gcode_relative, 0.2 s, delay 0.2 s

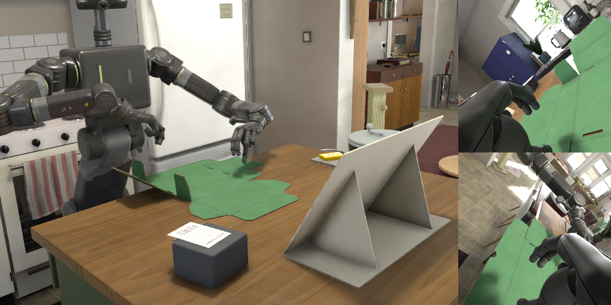R 362 -77 123, 11 16 -98, 5 99 16, 55, tips 15 11 125, 24 81 125, 6 81 125, -10 40 66, -22 39 60. L 556 149 69, 31 -50 -81, -27 77 -58, 55, tips 15 -12 125, 23 -81 125, 6 -82 125, -10 -40 66, -21 -39 60. Base. Camera 1648 -891 521, -71 64 -28, 68 73 -4

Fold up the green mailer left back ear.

T1 G91 G1 X3.3 Y24.2 Z-33.1 A-1.4 B-0.8 C-0.2 S55.1
T2 G91 G1 X13.1 Y20.6 Z-3.1 A-6.4 B-1.0 C2.5 S54.8
